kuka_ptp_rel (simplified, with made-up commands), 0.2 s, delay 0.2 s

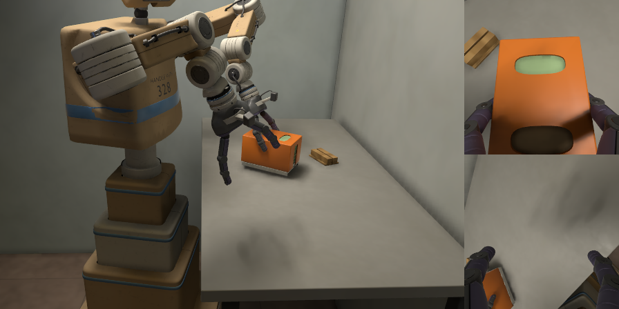R joints 120 66 -94 137 -79 2 -56, 375 -310 174, 41 17 -89, -69 -59 -43, 126, tips 0 -72 146, 0 72 147. L joints 117 3 -116 118 -59 -20 -87, 410 54 90, 49 -17 -86, -33 -94 0, 102, tips 0 59 147, 0 -59 147. Torso joints 439. Base. Camera 426 -1147 533, -10 92 -38, 99 13 3

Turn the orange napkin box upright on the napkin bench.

R: PTP_REL {A1 -0.03, A2 0.37, A3 -0.01, A4 -0.01, A5 0.06, A6 0.02, A7 -0.35}
L: PTP_REL {A1 -0.53, A2 -0.99, A3 -0.04, A4 -0.43, A5 -0.19, A6 -0.41, A7 0.57}
L: GRIP(87.0)
